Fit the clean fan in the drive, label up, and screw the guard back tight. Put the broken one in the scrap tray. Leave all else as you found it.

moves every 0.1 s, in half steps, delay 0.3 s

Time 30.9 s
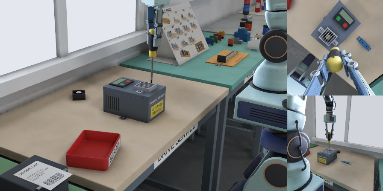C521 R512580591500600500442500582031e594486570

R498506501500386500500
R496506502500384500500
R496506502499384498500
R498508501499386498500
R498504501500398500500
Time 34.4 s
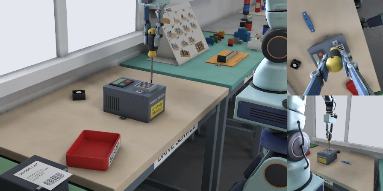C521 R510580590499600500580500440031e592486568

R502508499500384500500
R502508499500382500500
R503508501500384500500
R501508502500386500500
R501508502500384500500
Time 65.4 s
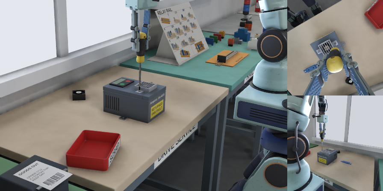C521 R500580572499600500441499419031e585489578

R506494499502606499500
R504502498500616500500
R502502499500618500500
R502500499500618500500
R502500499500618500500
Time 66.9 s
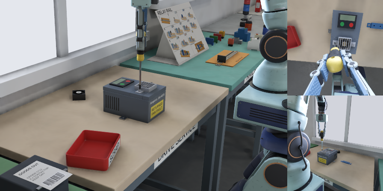C521 R501578571500600500526500596031e586488570

R498500501500616500500
R498500501500618500500
R498500501500618500500
R498502501500610500500
R498508501502568499500
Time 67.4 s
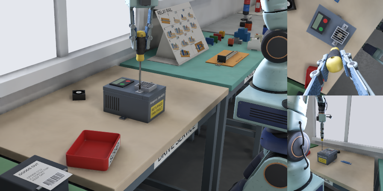C521 R500579571500600500598500518031e586488569

R500514500502524499500
R500512500
hold
hold
R500508500500450500500
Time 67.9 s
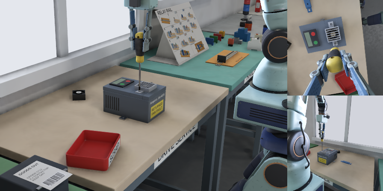C521 R500580571500600500589500455031e585488567

R500508500500402500500
R502508499500386500500
R502508499500386500500
R502508499500384500500e500500515
R500508500500386500500
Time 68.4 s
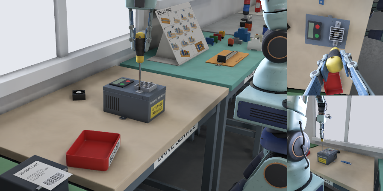C521 R500580571500600500600500499031e585488568

R501508502499384498500
R503508501500384500500
R503508501500384500500
R501508502499384498500
R499508503499384498500
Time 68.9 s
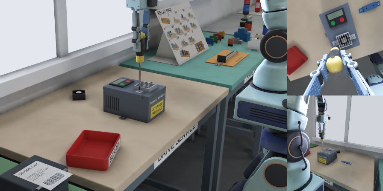C521 R500580571500600500548500588031e585488571

R502508504499384498500
R502508504500384500500
R501508502500384500500
R499508503500382500500
R499508503501382497500
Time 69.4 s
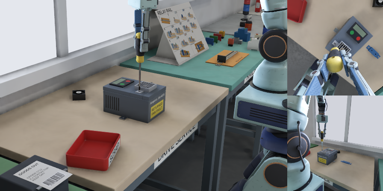C521 R501580572500600500446500584031e586488573

R499508503502384499500
R499508503500384500500
R497508503500384500500
R496508502501386497500e492508526
R496508502502384499500
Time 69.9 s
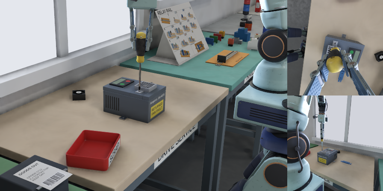C521 R500580572499600500400499491031e586489576

R499506503500396500500
R501496502500462500500
R501486502502532499500
R503484501502582499500
R504494498500606500500
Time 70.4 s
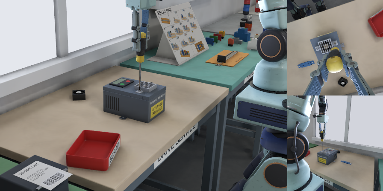C521 R500580572500600500451499413031e585490581

R504500498500616500500
R504502498500618500500
R504500498500618500500
R502500499500618500500
R502500499500620500500
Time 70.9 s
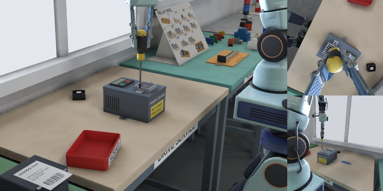C521 R500578572500600500402500482031e586489577

R501500497502618499500
R501500497502616499500
R498500496500618500500
R498500496498618501500
R499500498500620500500
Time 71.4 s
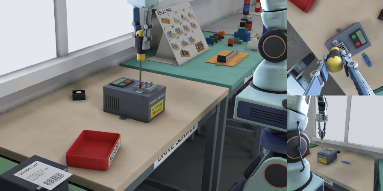C521 R501578572500600500441500581031e587488573

R499502498500618500500
R497500499500616500500
R497500499500618500500
R497500499500618500500
R498502501500618500500
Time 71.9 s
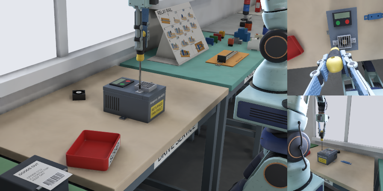C521 R501579571500600500547500588031e586488571

R496500502500618500500
R498500501500618500500
R498502501502610499500
R498508501502568499500
R498514501500524500500
